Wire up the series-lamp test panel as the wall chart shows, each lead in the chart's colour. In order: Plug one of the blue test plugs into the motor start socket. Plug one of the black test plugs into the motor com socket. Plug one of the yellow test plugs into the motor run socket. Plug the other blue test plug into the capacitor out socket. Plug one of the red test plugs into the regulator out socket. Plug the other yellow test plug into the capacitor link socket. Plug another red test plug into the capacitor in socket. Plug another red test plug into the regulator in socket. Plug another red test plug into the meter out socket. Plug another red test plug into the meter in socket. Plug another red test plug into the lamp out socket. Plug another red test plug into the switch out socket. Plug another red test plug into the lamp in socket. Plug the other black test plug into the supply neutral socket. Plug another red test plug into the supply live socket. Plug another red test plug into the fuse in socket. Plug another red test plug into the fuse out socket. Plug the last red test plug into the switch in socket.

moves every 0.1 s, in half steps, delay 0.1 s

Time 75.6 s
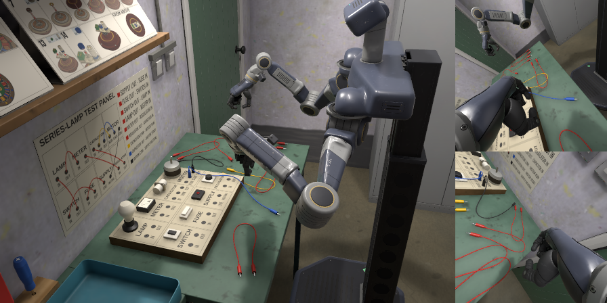C530 R504681656500600500401500487010t517529606i518565608m506543574r490540567l479539560e587681663 L510676522500600500483500401010t517471606i518435607m507456574r490460566l479461560e549654444

L495494530499452502500e507488492
L497496529501454503500e503486497
L497498529502456501500
L495498528502458501500
L495498528500460500500
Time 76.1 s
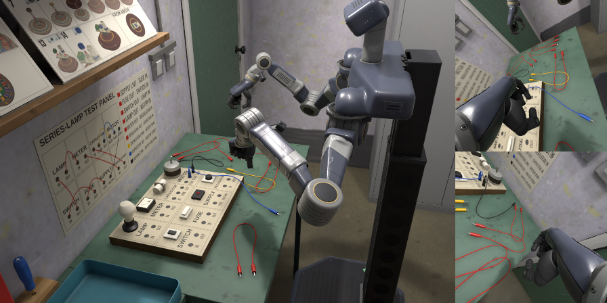C530 R504681656500600500401500487010t517529606i518565608m506543574r490540567l479539560e587681663 L508675530500600500527500404010t517471606i518435607m507456574r490460566l479461560e550650443

L495500528500460500500
L495502528500462500500
L497502529500464500500e473470509
L497502529501464503500
L498502527501466503500
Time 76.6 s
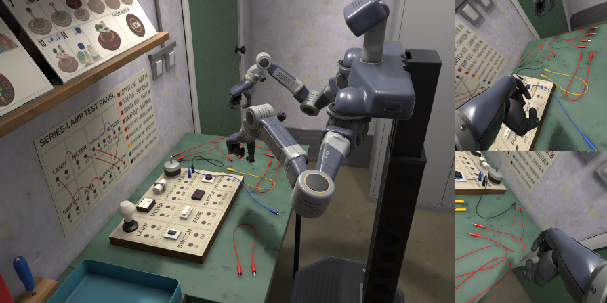C530 R504681657500600500401500487010t517529606i518565608m506543574r490540567l479539560e587681663 L506676538500600499559499419010t517471606i518435607m507456574r490460566l479461560e543643445

L497502529500466500500
L495504528500466500500
L495506528500466500500e452476535
L497506531500464500500e447472542
L497504531502464501500
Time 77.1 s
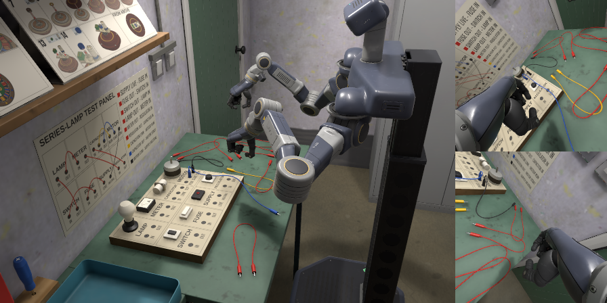C530 R504682657500600500401500487010t517529606i518565608m506543574r490540567l479539560e587681663 L505677546500600499582499442010t517471606i518435607m507456574r490460566l479461560e531637454

L496506533502462501500
L495508535500460500500
L494510536499458502500
L494512538499458502500
L495512539500456500500e454488591
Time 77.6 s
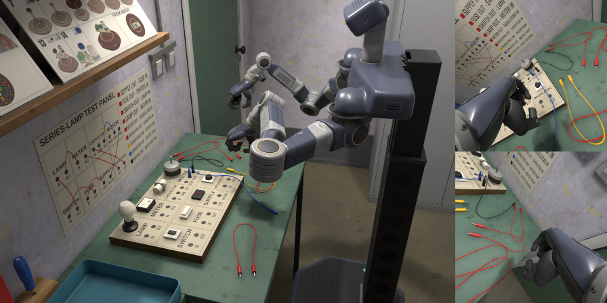C530 R504681657500600500401500487010t517529606i518565608m506543574r490540567l479539560e587681663 L503680555500600500597500476010t517471606i518435607m507456574r490460566l479461560e516634474

L495514541500452500500
L494516543500452500500e467488601
L494520543500450500500e476472600
L495522541499448502500e484462597
L495522541499448502500e493464596
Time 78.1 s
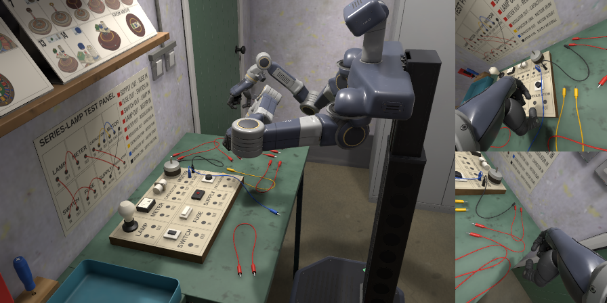C530 R504681657500600500401500487010t517529606i518565608m506543574r490540567l479539560e587681663 L500685567500600499598500522010t517471606i518435607m507456574r490460566l479461560e508628500

L492524542502448501500e500468592
L492526542502448501500e505478590
L493528540500448500500e511486588
L494534538500450500500e515496588
L493538540502452501500e516512579
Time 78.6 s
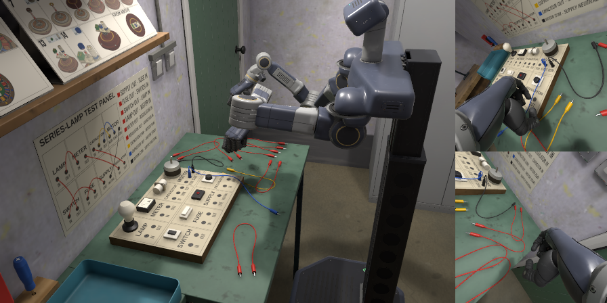C530 R504682657500600500401500487010t517529606i518565608m506543574r490540567l479539560e587681663 L498692579500600499575501566010t517471606i518435607m507456574r490460566l479461560e510623525

L492550542502456501500e516538575
L492562542502462501500e518552569
L494570532500476500500
L496568520500488500500
L498552510
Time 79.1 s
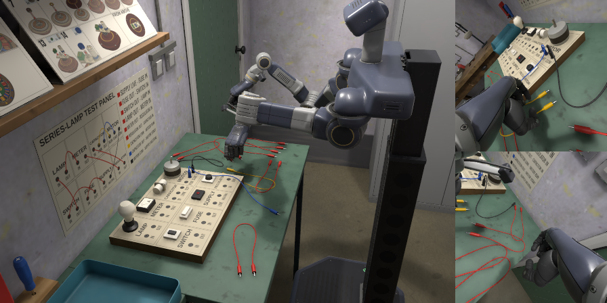C530 R504682657500600500401500487010t517529606i518565608m506543574r490540567l479539560e587681663 L496709590501600499550501587010t517471606i518435607m507456574r490460566l479461560e514635542

L499534502
L501516498
L501504498
hold
hold
L499512491
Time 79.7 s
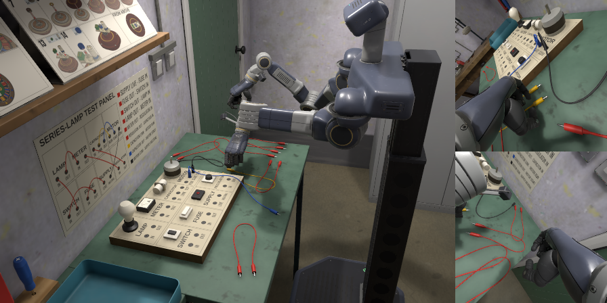C530 R504682657500600500401500487010t517529606i518565608m506543574r490540567l479539560e587681663 L496715591500600499549501587010t517471606i518435607m507456574r490460566l479461560e515638543

L497526486502502501500
L496530488
L500526496
L501518498e505510510
L501512498e505500510
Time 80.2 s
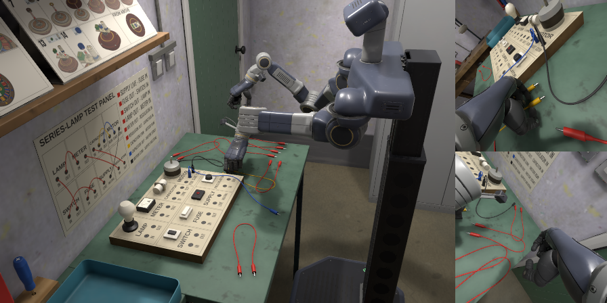C530 R504682657500600500401500487010t517529606i518565608m506543574r490540567l479539560e587681663 L495722589500600500550500587010t517471606i518435607m507456574r490460566l479461560e515642542

Le502502505
L503502497500500500500i500500501
hold
hold
Lt500496501i500503501
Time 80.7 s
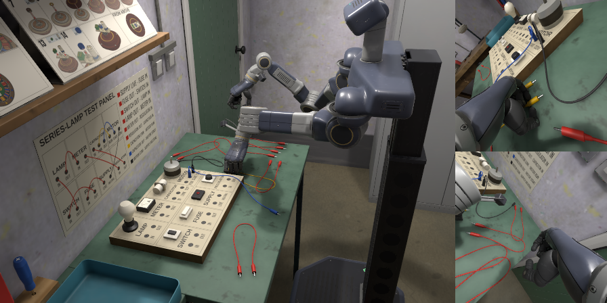C530 R504682657500600500401500487010t517529606i518565608m506543574r490540567l479539560e588681663 L495723589500600500550501587009t518470606i518436607m507456574r490460566l479461560e515642543

Li500504501
Lt500496500i500504500
Li501505500
Lt500498500
Lt500498500i500504500
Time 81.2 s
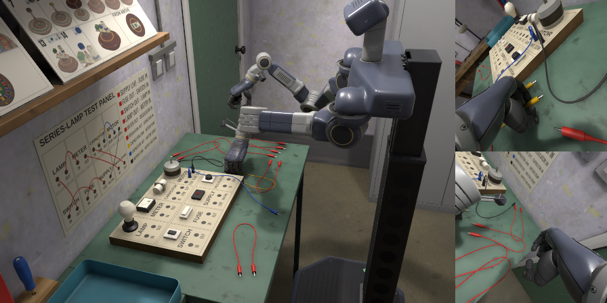C530 R504682657500600500401500487010t517529606i518565608m506543574r490540567l479539560e588681663 L495723589500600499550501587002t518466606i518441607m507456574r490460566l479461560e515642543

Lt500500499i500502499
Lt501494496i501507496m500500498r500500498l500499498
Lt501488493i502511493m500500497r500500497l501500497
Lt502487493i503512494m500500497r500500497l501500497
Lt502487493i503512494m500500497r500500497l501500498
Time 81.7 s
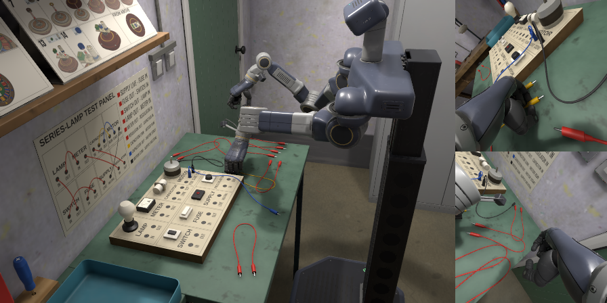C530 R504682657500600500401500487010t517529606i518565608m506543574r490540567l479539560e588681663 L495723589500600499550501587000t518464605i519443606m507456571r490460564l479461557e515642543

Lt502487494m500500497r500500497l500500498
L501498498i503513494m500500497r500500497l500500498
L501482498m500500497r500500497l500500498
L499460497
L490430492500502500500i503513492m500500497r500499497l500499498
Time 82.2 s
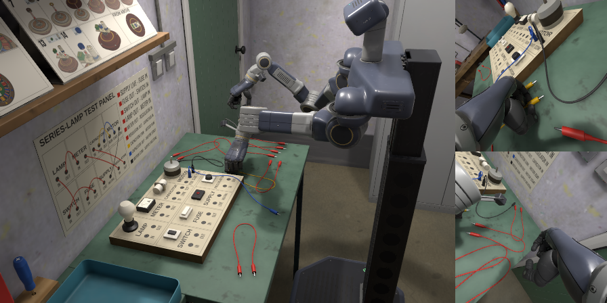C530 R504682657500600500401500487010t517529606i518565608m506543574r490540567l479539560e588681663 L495720589500600500550500587000t518464605i518444607m507456567r490460559l479461554e515640542

Re497498501 L482408486498506499500e489444479
L472406483498516495500e489440472
L465420480495528491500m500499498r499499499l500499499e491448468
L464440477492538488500e492460471
L465458480489542489500e495468474
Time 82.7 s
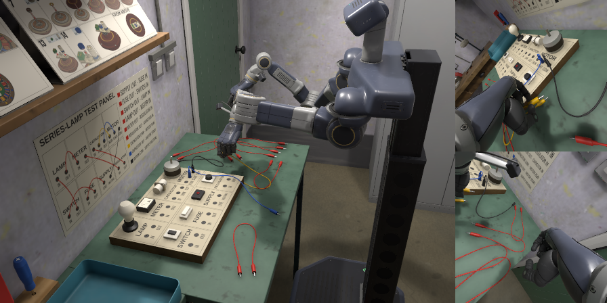C530 R504681657500600500401500487010t517529606i518565608m506543574r490540567l479539560e588681663 L488698586504600496563500578000t518464605i519444607m507456563r490459557l478459552e512625534

L471470482489542489500i503513491r500498499l500499499e496476477
L472476483488544491500e497478475
L472480483488544493500e498478478
L472482483486544492500
L471484482485546494500
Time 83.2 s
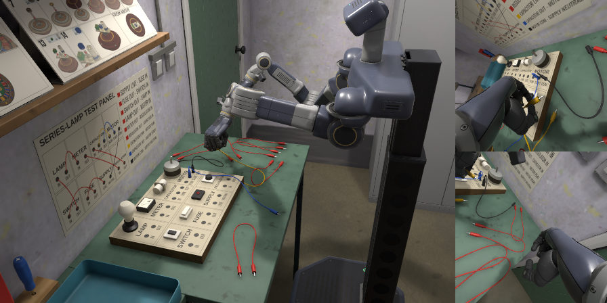C530 R504682657500600500401500487010t517529606i518565608m506543574r490540567l479539560e588681663 L479691581509598482589501546000t518464605i519444607m507455563r490457556l478458551e511619527

L471488482485546494500
L471490482484546496500
L471490482484546498500e499486474
L471492482485548500500e500484472
L469494481485548500500e500486468
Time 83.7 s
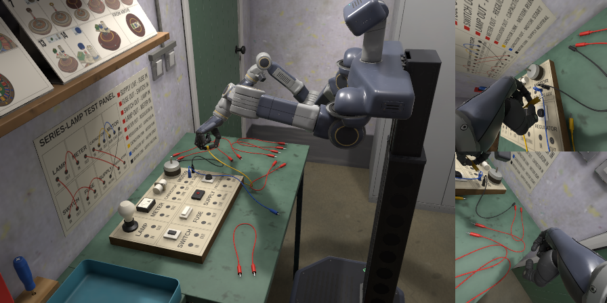C530 R504682657500600500401500487010t517529606i518565608m506543574r490540567l479539560e588681663 L470688576501594465600500503000t518464605i519444607m507455563r490457556l478458551e511615519

L469496479484548502500e499490470
L469498481483548504500e500492468
L469502481485548505500e499496465
L469502481484548507500e500494461
L471504480486548508500e502492462
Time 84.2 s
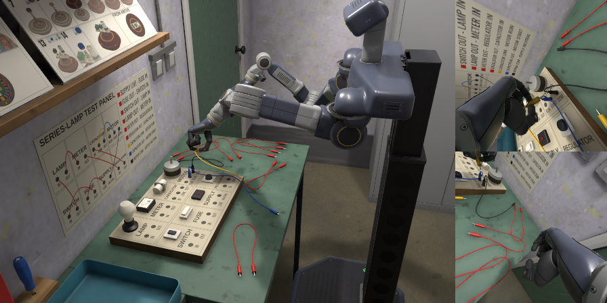C530 R504681657500600500401500487010t517529606i518565608m506543574r490540567l479539560e588681663 L460688571479587455591500458000t518464605i519444607m507455563r490457556l478458551e511612510

L473506481487548510500
L473508481487548510500
L474510483489548511500
L475512482490548513500e505500461
L477512482490548513500e505502459
